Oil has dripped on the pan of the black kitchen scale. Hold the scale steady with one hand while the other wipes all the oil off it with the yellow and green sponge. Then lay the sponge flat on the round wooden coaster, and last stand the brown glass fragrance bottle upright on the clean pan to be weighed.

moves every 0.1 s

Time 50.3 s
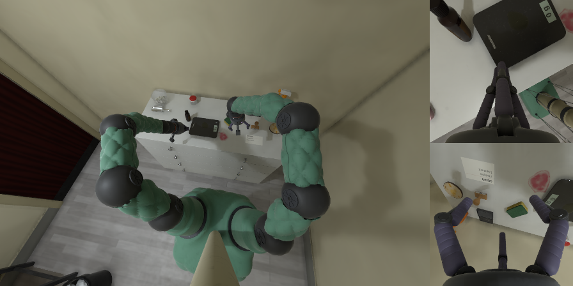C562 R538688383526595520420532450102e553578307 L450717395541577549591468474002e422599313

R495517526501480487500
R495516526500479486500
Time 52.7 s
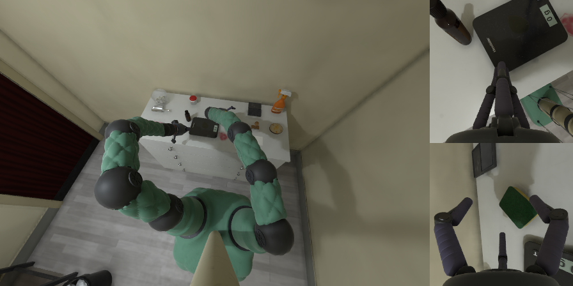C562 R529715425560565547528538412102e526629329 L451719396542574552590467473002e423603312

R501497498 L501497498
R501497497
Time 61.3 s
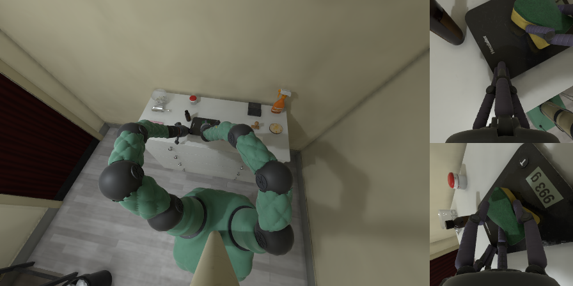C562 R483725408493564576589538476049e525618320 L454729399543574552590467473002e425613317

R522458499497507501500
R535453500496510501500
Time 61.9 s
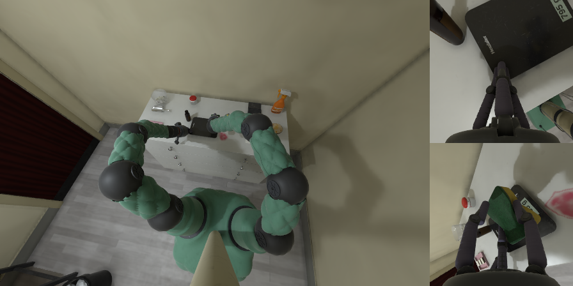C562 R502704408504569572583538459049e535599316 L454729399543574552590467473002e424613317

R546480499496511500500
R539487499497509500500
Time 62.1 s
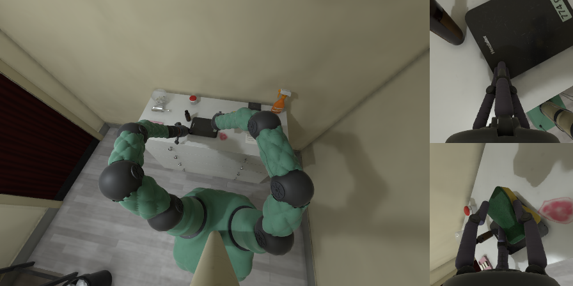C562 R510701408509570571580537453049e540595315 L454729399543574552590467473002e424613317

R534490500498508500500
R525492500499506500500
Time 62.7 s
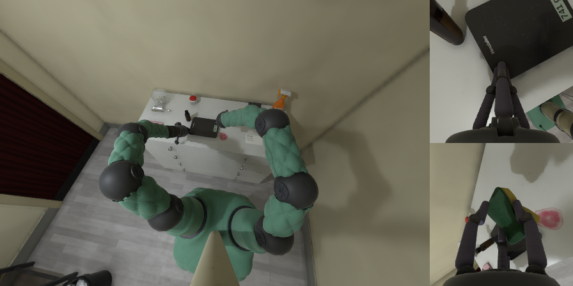C562 R519698408514572568576536446049e544592315 L454729399543574552590467473002e424613317

hold
R508496499499502500500 L500495498499500501500
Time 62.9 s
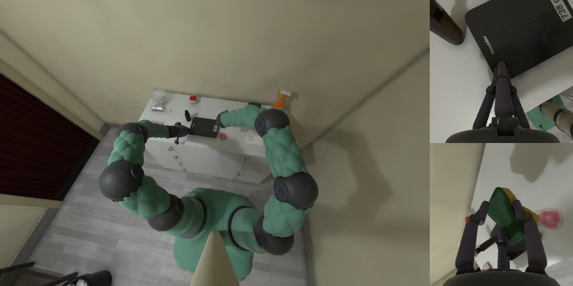C562 R519698408514572568576536446049e544592315 L454729399543574552590467473002e424613317

R516493500499504500500 L499486498498500502500
R529488500499506500500 L497473502495501505500
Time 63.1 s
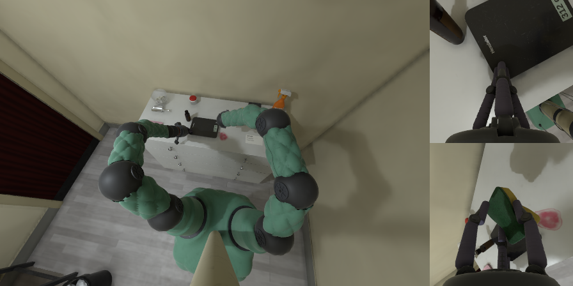C562 R520698408515572568576536445049e545592314 L454729399542574552590467473002e424611316

R538485499499508500500 L496461508493501507500
R543486498499509500500 L496460512490501508540e498459521
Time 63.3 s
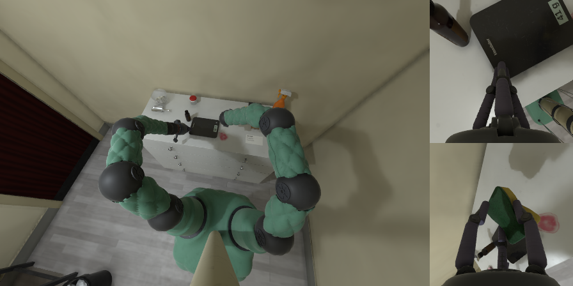C562 R525696408517572567574536442049e548590313 L453725399541577550591468474002e424605318

R542490499498510500500 L497467516490500508540
R539492499499509500500 L496474518490500508540
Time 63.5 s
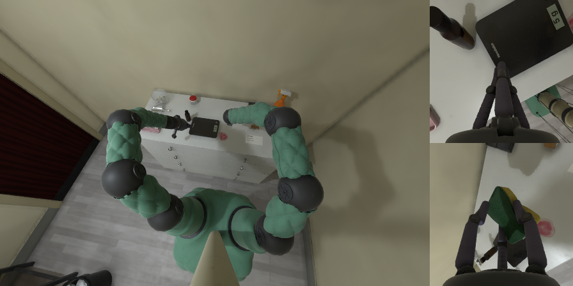C562 R533694409521573565570535437049e551589313 L452717403536582544593472476002e424598321

R537494499499509500500 L496479519490500508540
R539497499499509499500 L496480520489500509540
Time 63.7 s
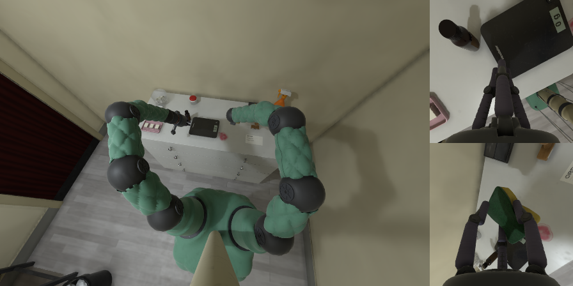C562 R539693408525574563566535434049e553588312 L451714406533586539594475477019e424594325

R544500499499511499500 L496481523488500510540
R550503499499512499500 L494482526486499512540
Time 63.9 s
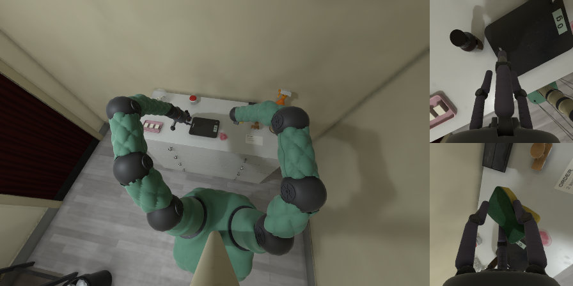C562 R546693408529574561563534430049e556588312 L451711409529590533595478478042e426593328

R557507499500514499500 L492485531485499514540
R562510500500514499500 L491487534483499516540
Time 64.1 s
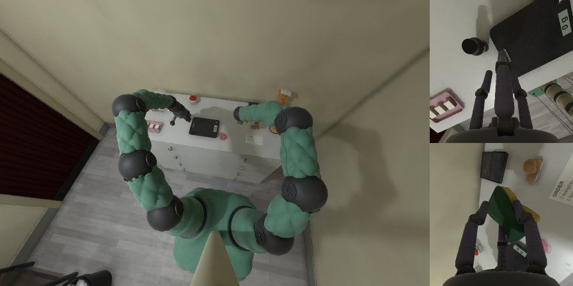C562 R552694409532574559559533426049e559589313 L450709413524593527596481479043e429594332

R565512500501515498500 L491490535482499516538
R566512500501515498500 L492492535483499516500
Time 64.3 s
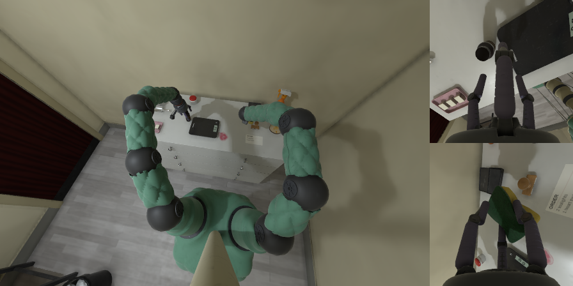C562 R565696409539574556551533421049e563591314 L448707421514598515598489481081e433600337

R566513499502516498500 L494494528485500513500
R567513499502516497500 L495496520489500510500
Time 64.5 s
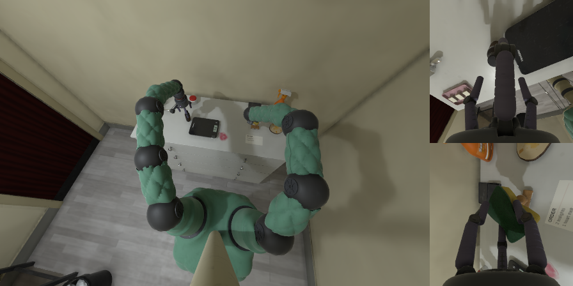C562 R573698409543573553546533418049e567594314 L447706425507599508598494482085e438608342

R567515499503516497500 L498497510493500506500
R566518498503515497500
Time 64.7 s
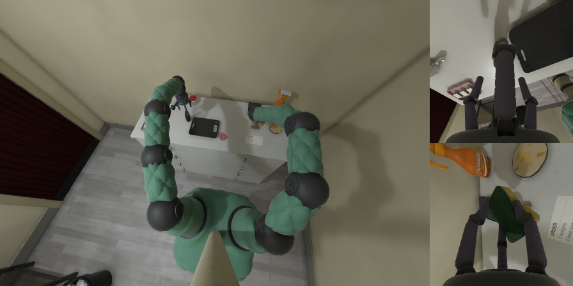C562 R584701409549572550539533414049e570598315 L446706428502600501598498483085e442615345

R564523499504514496500 L500498500
R561528499504514496500
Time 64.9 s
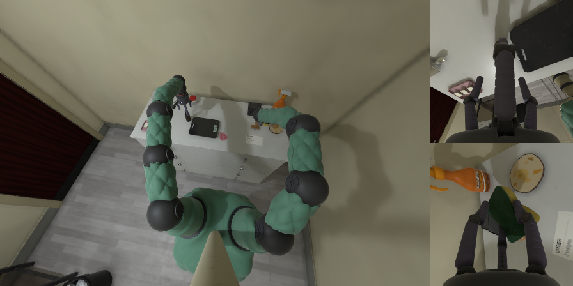C562 R598705409555570546530535411049e574603316 L446706429500600499598500483085e442616346

R556533499504512496500
R551536499504511497500
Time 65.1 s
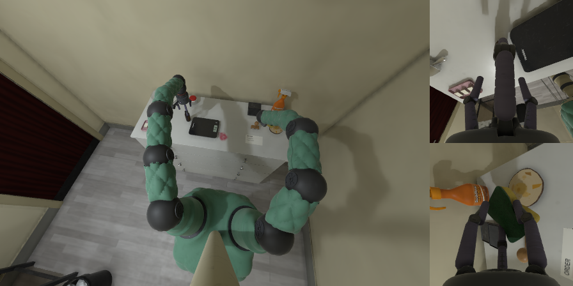C562 R608711409560567543524536410049e577610318 L446705429500600500598500483085e442617346

R541537499503509497500
R531536499503507498500
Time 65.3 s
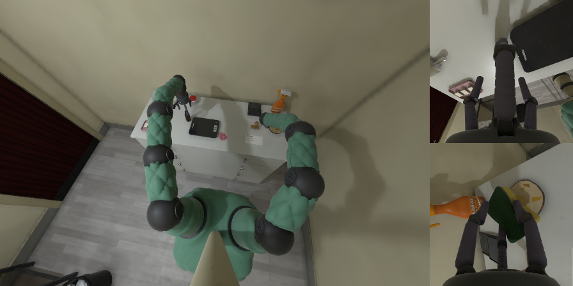C562 R616717409564566540519537409049e579617319 L446706429500600500598500483085e442616346

R520530499502504498500
R511524499
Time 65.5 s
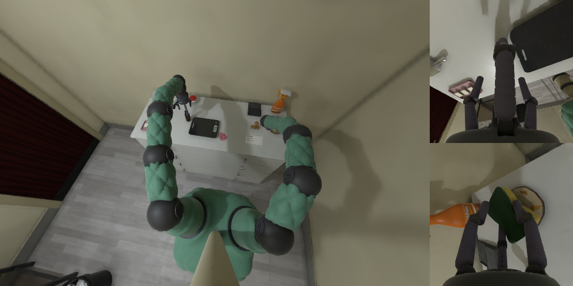C562 R620723409566565539517538409049e580623321 L445706429500600500598500483085e442616346

R505515499501501499500
hold
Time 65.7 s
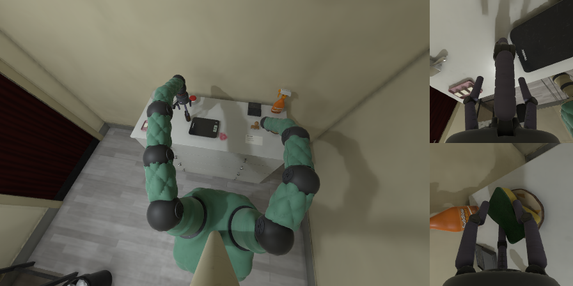C562 R621726409566564539516538409049e580627321 L445706429500600500598500483085e442616346

hold
hold
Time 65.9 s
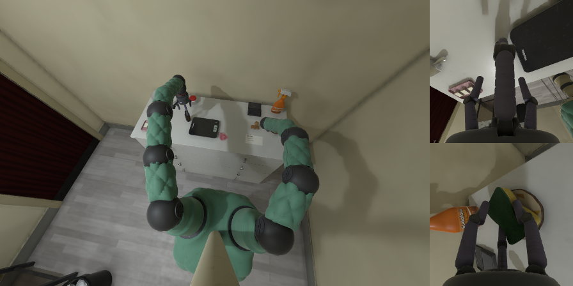C562 R621727409566564539516539409049e580627321 L446706429500600500598500483085e442616346

hold
hold
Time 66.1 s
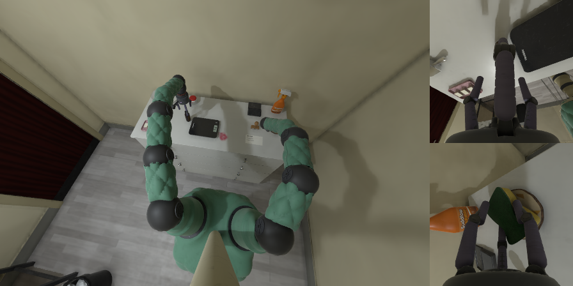C562 R621727409566564539516539409049e580627321 L446706429500600500598500483085e442616346

hold
R499500498
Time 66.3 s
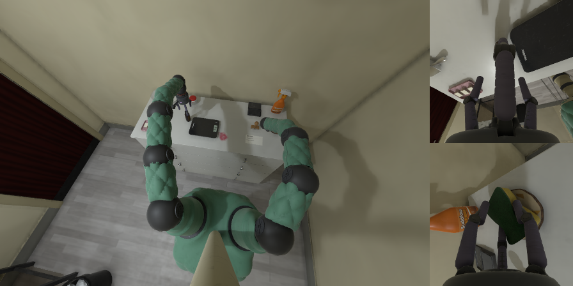C562 R621727409566564539516539409049e580627321 L446706429500600500598500483085e442617346

hold
hold
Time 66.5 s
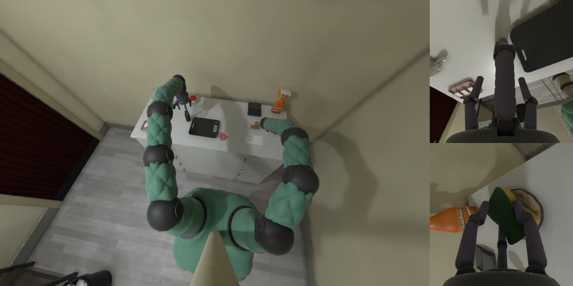C562 R621727409566564539516539409049e580628321 L446706429500600500598500483085e442617346

R499499499
hold
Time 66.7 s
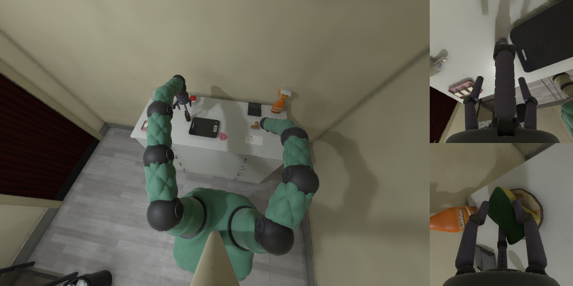C562 R621727409566564539516539409049e580628321 L446706429500600500598500483085e442617346

hold
R500499499500500500540 L500504498
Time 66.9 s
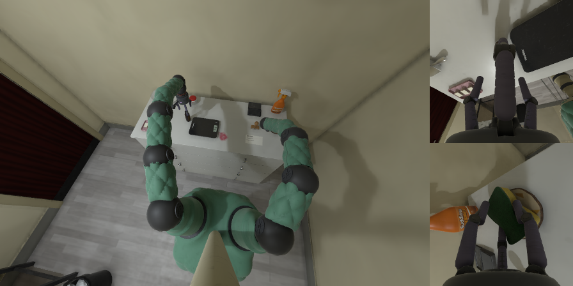C562 R621727409566564539516539409049e580628321 L446706429500600500598500483085e442617346

R500499499500500500540 L500511498
R500499499500500500540 L500521498
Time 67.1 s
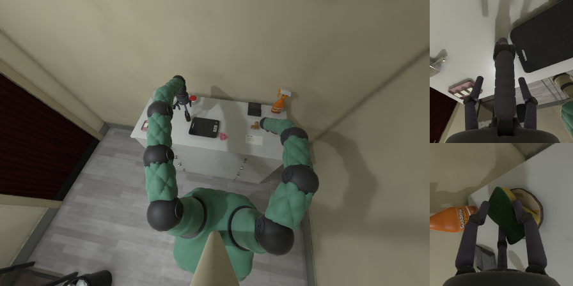C562 R621727409566564539516539409049e580628321 L446707429500600500598500483085e442617346

R500499499500500500540 L500528499
R500499498500500500540 L500532499501500501500
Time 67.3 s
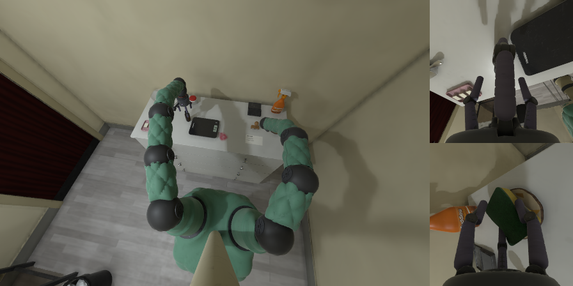C562 R621727410567564539516539409063e580628321 L446712429500600500598500483085e443621347

R500499498500500500531 L500533498
L500528498
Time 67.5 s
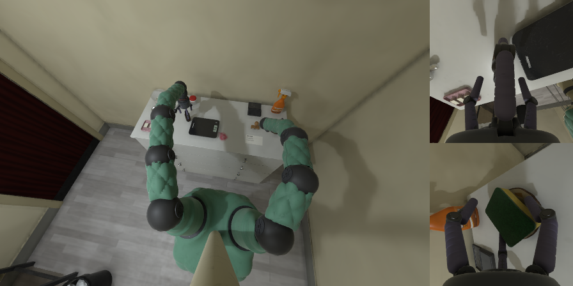C562 R621728409566564539516538409088e580628321 L445716429500600500598500483085e443624347

L500522498
L500513498
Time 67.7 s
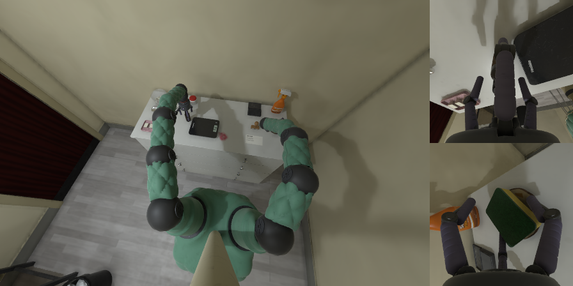C562 R621728409566564539516538409094e580628321 L445722429499600500598501483085e443628347

hold
hold
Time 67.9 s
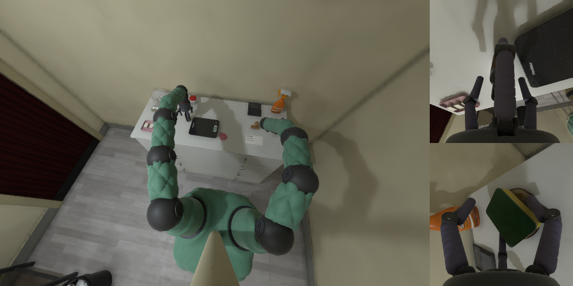C562 R621727409567564539516538409094e580628321 L445724429499600500598501483085e443629347

L500499498
hold
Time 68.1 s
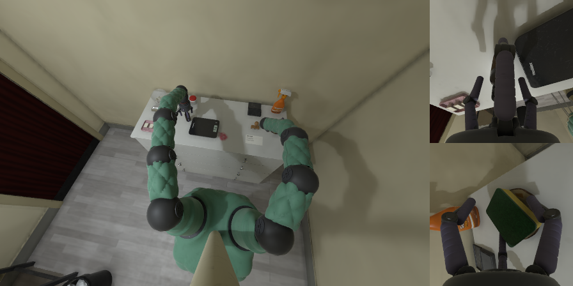C562 R621727409567564539516538409094e580628321 L445724429499600500598501483085e443629347

hold
hold
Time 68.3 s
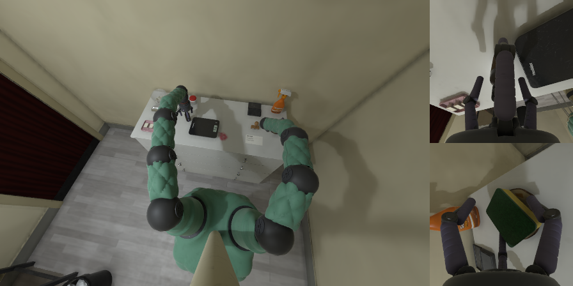C562 R621727409567564539516538409094e580628321 L445724429499600500598501483085e443629348

hold
hold
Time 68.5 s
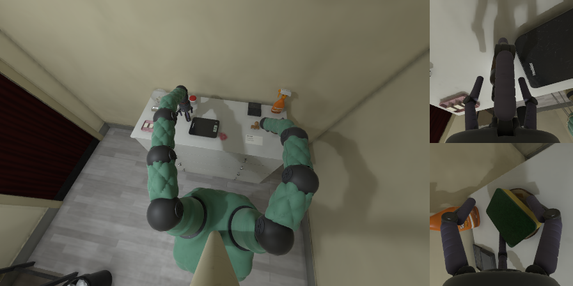C562 R621727409567564539516538409094e580628321 L445724429499600500598501483085e443629348

R500497499 L500498497
hold
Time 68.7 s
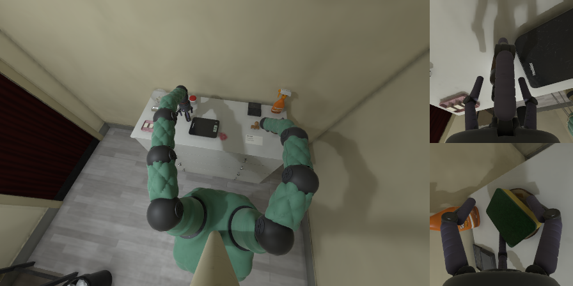C562 R621727409567564539516538409094e580628321 L445724429499600500598501483085e443629348

hold
hold
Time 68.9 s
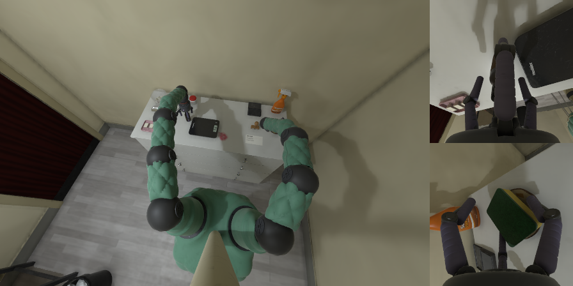C562 R621727409567564539516538409094e580628321 L445724429499600500598501483085e443629347

hold
R498492497 L500498498500499500460
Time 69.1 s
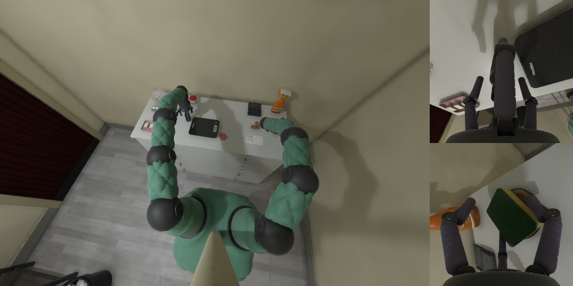C562 R621727409567564539516538409094e580627321 L445724429499600500598501483085e443629347

R497484496 L500499498500499500460
R494469496 L500499498500500500460
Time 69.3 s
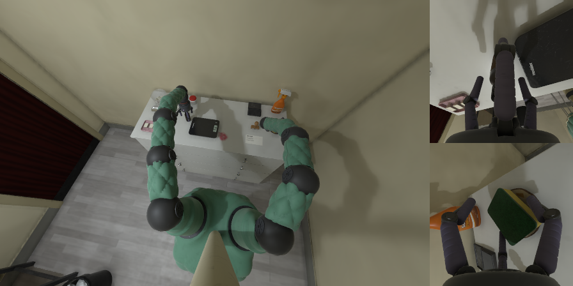C562 R620726409567564539516538409094e580626321 L445724429499600500599501483085e443629347

R492456496
R490445498 L499498498500500500460
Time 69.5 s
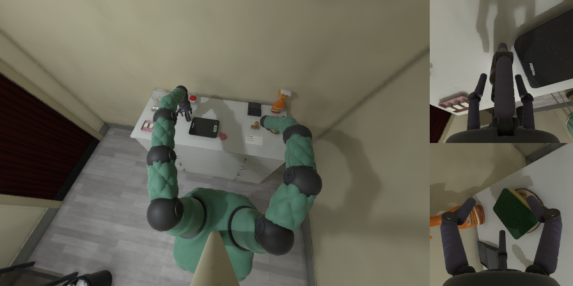C562 R620721409567564539516539409094e579620320 L445724429499600500599501483069e443629347

R489440501 L500498498501500500465
R487440505
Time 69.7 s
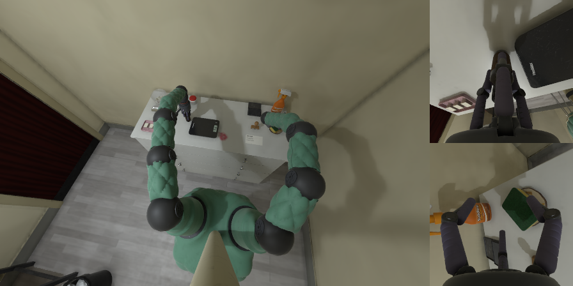C562 R618712408566564539516539409094e579613318 L445724429499600500599501483037e443629347

R485444509 L500498498
R485460510 L501494498
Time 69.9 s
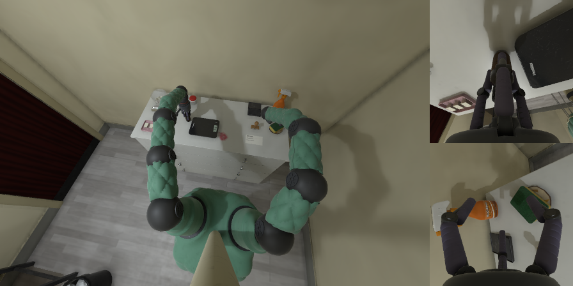C562 R616703410567564539516539409094e577606317 L445724429499600501599501483036e443629348

R487476510 L501489498
R491490506 L502479497
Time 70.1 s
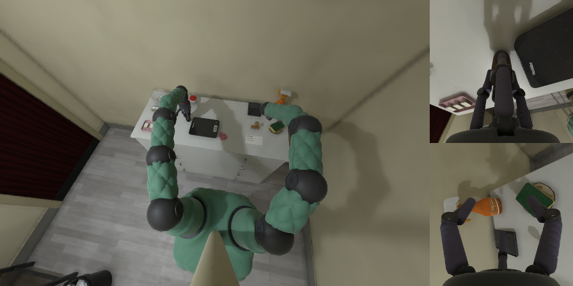C562 R613696412566564539516538409094e576604317 L446723429499600501599501483036e443628347

L503472497
L503472496
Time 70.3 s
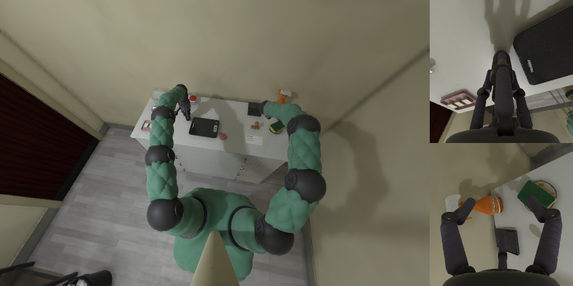C562 R612695413567564539516538409094e575604317 L446720429499600501599501483036e443624347

L503477496
L502486497
